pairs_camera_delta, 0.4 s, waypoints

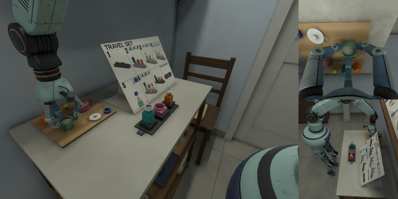R -287 66 463, -2 86 51, -90 21 -39, 42, tips 0 -27 147, 26 15 147, -25 15 147. Base. Camera 1144, 1 -86 -50

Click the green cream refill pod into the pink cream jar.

position x=+0 y=+0 z=+0 rotation rx=+0.1 ry=-0.1 rz=-0.1 grip=-17 thumb thumb_x=+0 thumb_y=+7 thumb_z=-3 index index_x=-9 index_y=-5 index_z=-3 middle middle_x=+9 middle_y=-6 middle_z=-4
